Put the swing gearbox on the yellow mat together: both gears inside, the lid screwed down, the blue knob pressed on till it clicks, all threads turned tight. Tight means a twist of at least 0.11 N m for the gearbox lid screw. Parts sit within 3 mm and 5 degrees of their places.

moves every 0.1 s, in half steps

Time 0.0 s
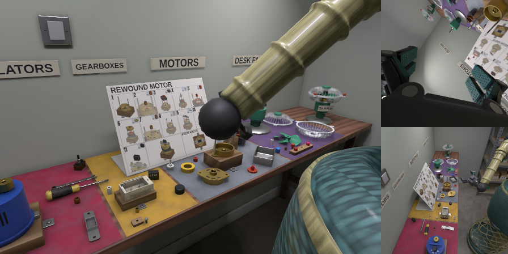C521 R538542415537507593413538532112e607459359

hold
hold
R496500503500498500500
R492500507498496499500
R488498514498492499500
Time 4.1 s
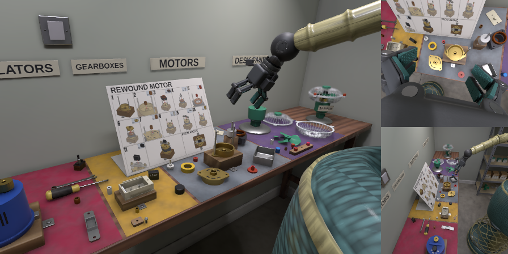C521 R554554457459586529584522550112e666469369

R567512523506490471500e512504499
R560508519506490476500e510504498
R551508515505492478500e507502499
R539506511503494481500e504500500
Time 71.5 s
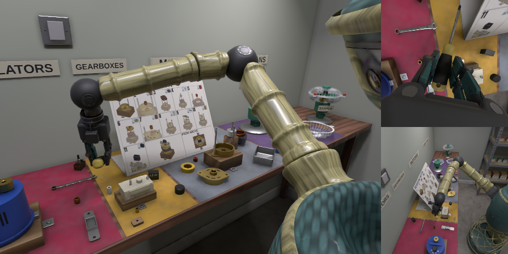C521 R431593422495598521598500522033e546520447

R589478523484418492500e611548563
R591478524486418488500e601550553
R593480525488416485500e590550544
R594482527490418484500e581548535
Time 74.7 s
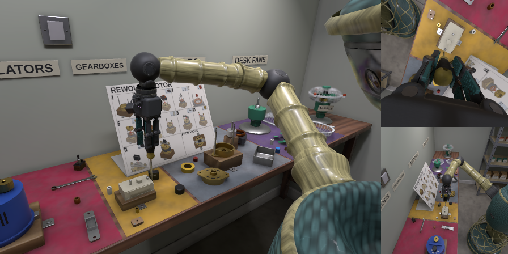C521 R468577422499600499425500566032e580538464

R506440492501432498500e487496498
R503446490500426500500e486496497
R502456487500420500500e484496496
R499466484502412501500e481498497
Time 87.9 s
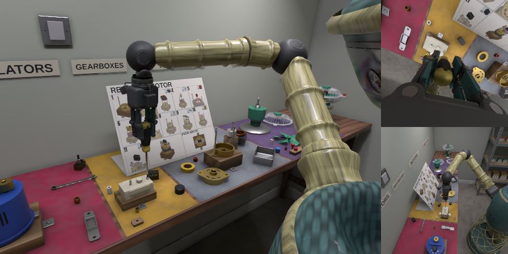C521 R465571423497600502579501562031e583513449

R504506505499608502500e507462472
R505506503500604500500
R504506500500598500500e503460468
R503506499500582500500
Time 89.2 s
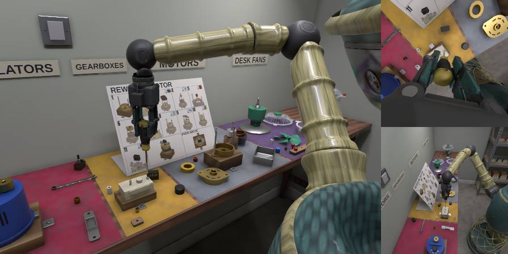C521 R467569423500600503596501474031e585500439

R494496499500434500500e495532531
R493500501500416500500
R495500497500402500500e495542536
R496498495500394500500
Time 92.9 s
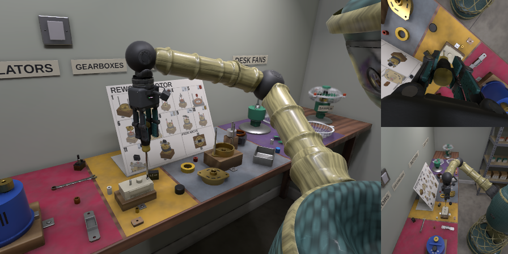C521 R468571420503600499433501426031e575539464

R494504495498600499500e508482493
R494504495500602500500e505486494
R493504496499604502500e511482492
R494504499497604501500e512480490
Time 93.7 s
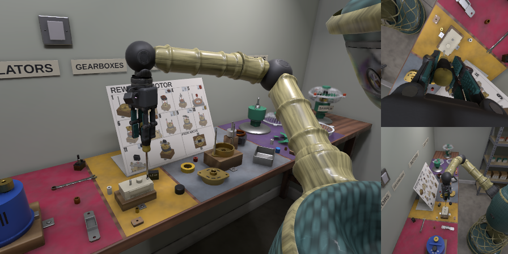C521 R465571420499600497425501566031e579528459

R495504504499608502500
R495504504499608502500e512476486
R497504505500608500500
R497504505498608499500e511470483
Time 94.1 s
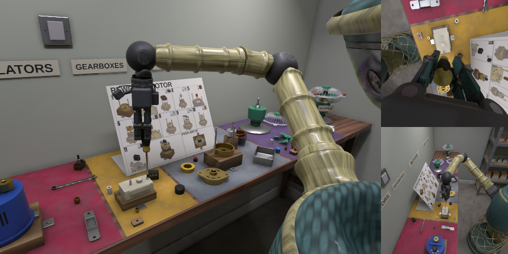C521 R465571421497600499498501600031e581522455

R500504504499608502500
R502506505499608502500e510468480
R503506504500608500500
R503506504498606499500e508466475
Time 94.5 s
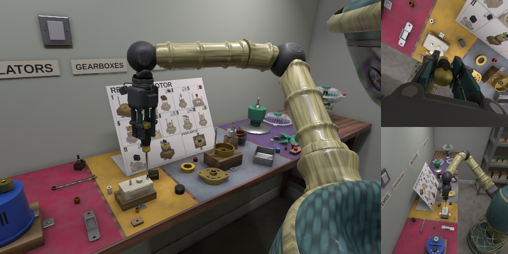C521 R465571423497600502572501569031e583514451

R504506502500608500500e506466474
R506506501499604502500
R504506500499596502500e506462470
R503506499500582500500
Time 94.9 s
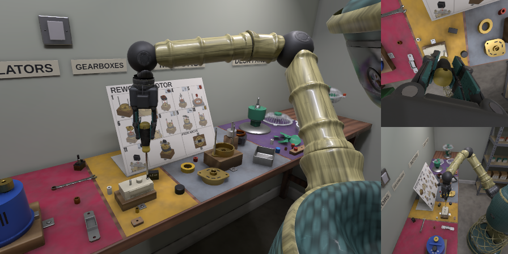C521 R467571423498600503600502499031e585506444

R501506498500564500500e500474478
R501506498500538500500
R500506500499516502500
hold
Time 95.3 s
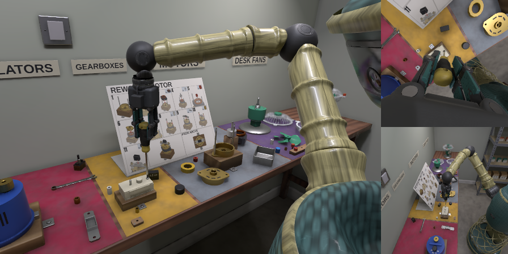C521 R467571423500600504594501467031e585502441

hold
R498504499500498500500
R500498500
R500490500
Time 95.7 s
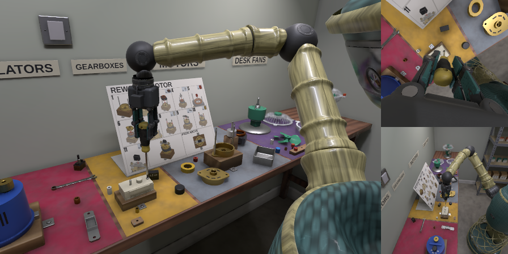C521 R467571423500600503594501467031e585502440

R498486499500480500500
R497488496502456501500e501518516
R495496497500432500500e499532529
R496500500500416500500
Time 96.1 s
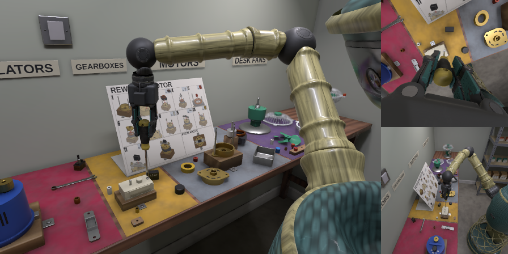C521 R466569423499600503600501498031e585505444

R494500499500404500500e494542533
R494498495500398500500
R494500495500396500500e491542531
R496500495500396500500e490540529
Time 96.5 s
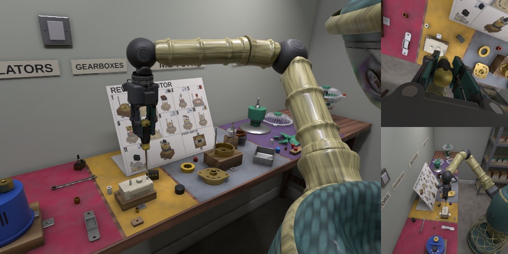C521 R465569422497600502574501567031e583514450

R496500494500396500500
R497500492500396500500e489534521
R498498490500396500500
R501500494500396500500e487534520
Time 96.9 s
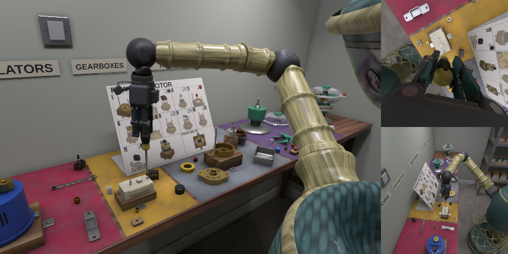C521 R465569421497600499504501600031e581521455

R501500494500394500500
R504500493501396498500e487530516
R504498493500396500500e487530516
R505500494500396500500e488528514
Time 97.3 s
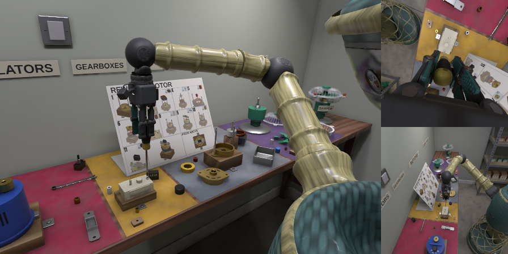C521 R465569420498600497431501572031e579528459

R506500496500394500500e489524512
R506500496500394500500
R506498496500396500500e488524510
R505500498500396500500
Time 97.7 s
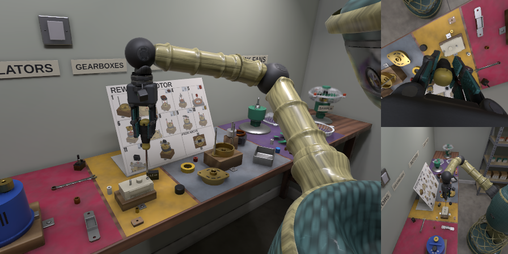C521 R467569419501600496400501500031e577534462

R505500503500396500500e488524510
R505498503500396500500
R505500503502396501500e491522509
R504500502502400501500
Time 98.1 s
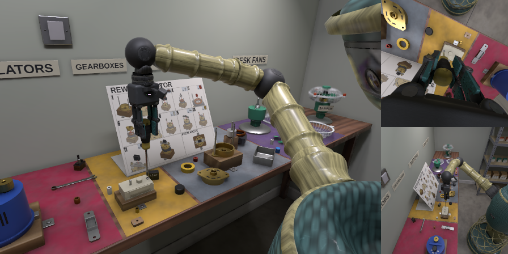C521 R468569420503600498430501429031e575539464

R503500504501410498500
R501498503501428498500e501494498
R499498502500448500500
R501498498500472500500
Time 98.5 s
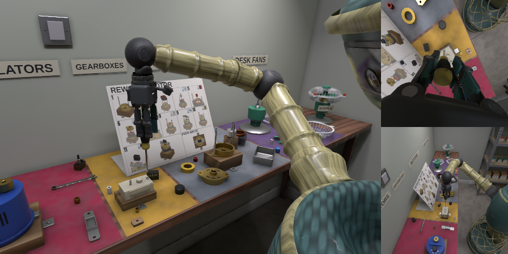C521 R468569421504600500478501402031e574539464

hold
hold
hold
R499506497500510500500
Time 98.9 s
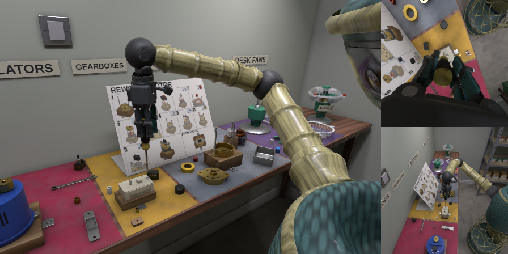C521 R468569421504600501482501402031e574539464

R499512497500522500500
R499512497499534502500
R499508497501546503500
R498504495499566502500
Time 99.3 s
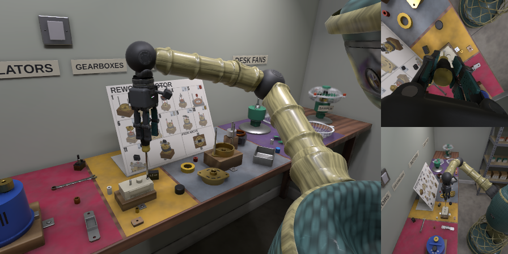C521 R468571421503600500458501409031e576538464

R496504494500584500500
R495504493500594500500e505480491
R494504495500598500500e506484492
R493504496499602502500e507482490
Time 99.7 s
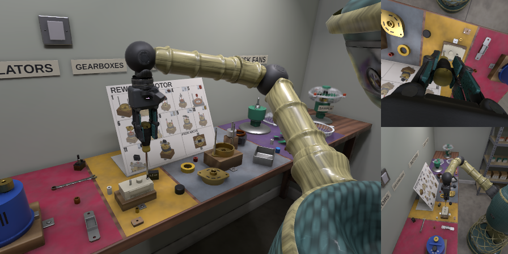C521 R467571420502600498410502457031e577534462

R493504496499604502500e509480491
R494504499499604502500e510478489
R493504501497604501500
R493504501498604499500e509474487
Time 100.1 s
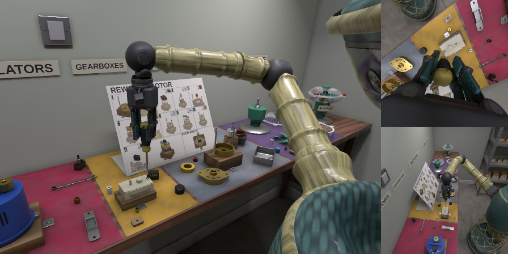C521 R466571420500600497406501534031e579528459

R493504501500606500500
R495504502500606500500e509474487
R495504504500608500500
R497504505497608501500e509472482
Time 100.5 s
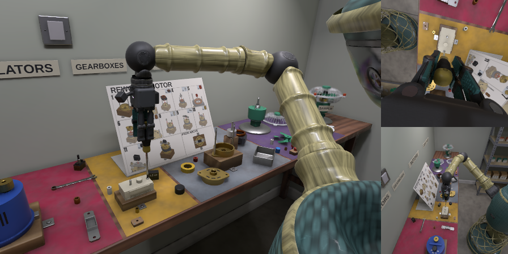C521 R465571421498600498460501592031e581521455

R497504505498606499500
R498506504500608500500e507468477
R500506504500608500500
R502506505498608499500e508464475
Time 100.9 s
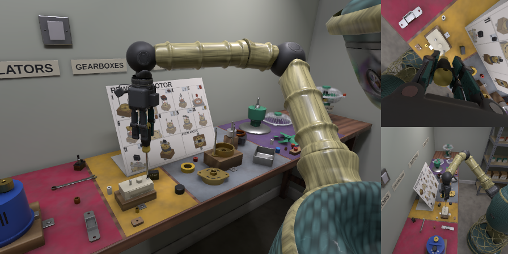C521 R465571422497600501540501592031e583514450

R502506505498608499500e506464474
R503506504498608499500
R504506500500606500500e505456464
R505506498500604500500
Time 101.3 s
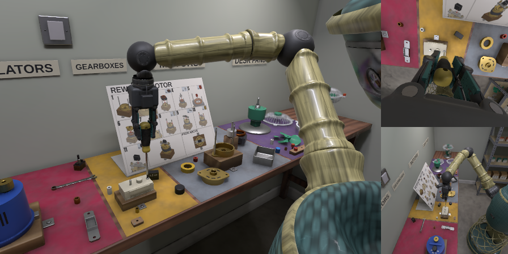C521 R466571423498600503594501533031e585505443

R504506500500596500500e503460463
R504506500498580499500
R503506499498560499500
R501506498500536500500e497484483
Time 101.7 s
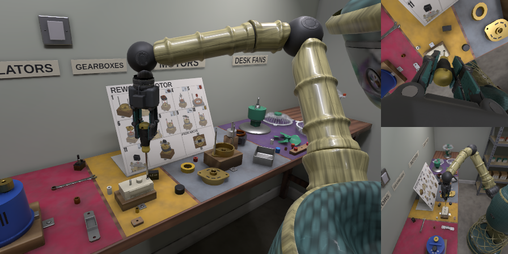C521 R467571423499600503596501473031e585496435

hold
hold
R500498500
R500490500499496502500
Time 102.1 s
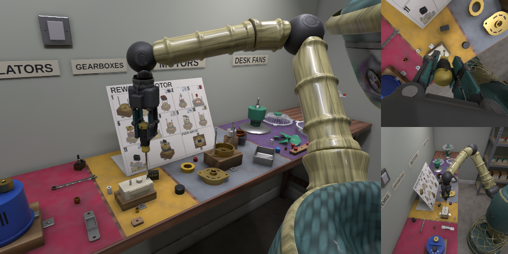C521 R467571423500600503594501467031e585496434

R498486499500480500500
R496490498500458500500e499518520
R495496497500432500500e498534535
R496500500500414500500
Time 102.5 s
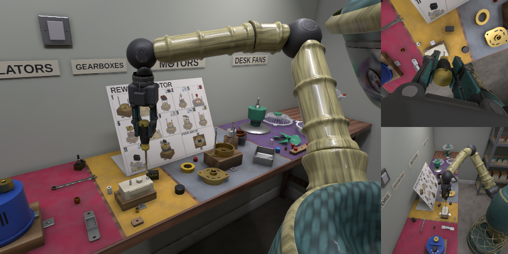C521 R466569423499600502600501497031e585500439

R494500499500402500500e494546542
R494498495500394500500
R494500495500390500500e490546537
R495500493500392500500e489546535
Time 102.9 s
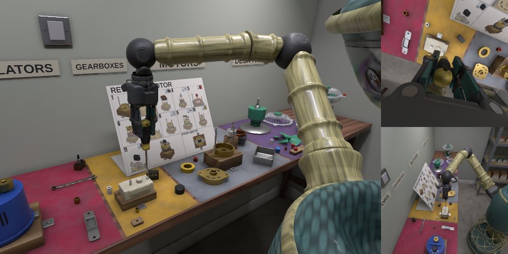C521 R465569423497600501572501570031e584510447

R496500494500394500500e489542530
R499498493500394500500
R500498491500396500500e488534523
R500500491500396500500e486534522
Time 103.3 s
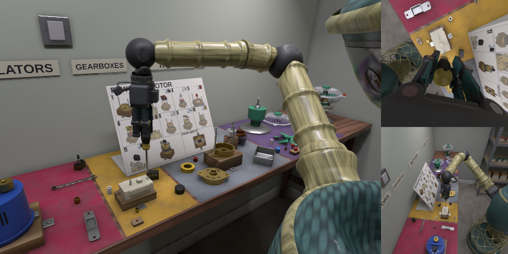C521 R465569421497600499500501600031e582518453

R501500494500394500500e487534520
R503500495500394500500
R505500494500396500500e490528515
R505500494500398500500e487530516
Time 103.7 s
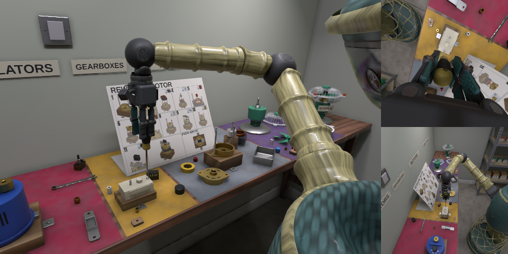C521 R465569420499600497427501569031e580525457

R505500496502396501500e490528515
R506500496502396501500
R508498497501396498500e489526512
R505498498501396498500
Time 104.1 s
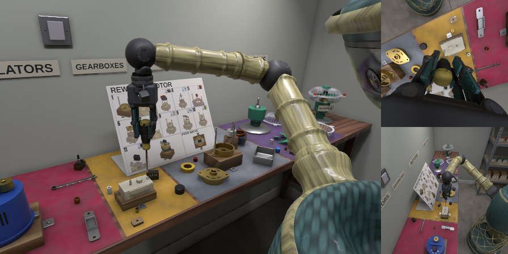C521 R467569420501600498400501496031e578531460

R504500502500396500500
R505500503500396500500e492526512
R505498503500398500500
R503500504500400500500
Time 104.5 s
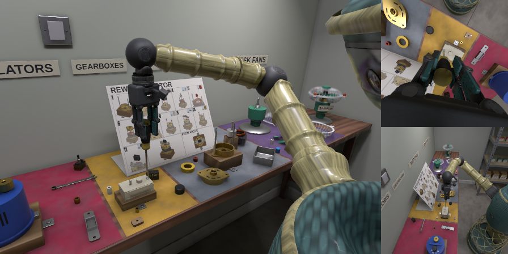C521 R468569420502600499432501426031e576536463

R503500504501412498500e493522510
R501498503501432498500
R499500502500454500500
R500498500500478500500
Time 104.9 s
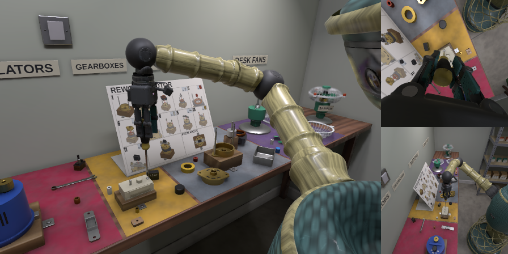C521 R468569421503600501480501402031e575539464

R501500498500494500500
hold
hold
R499504497500510500500
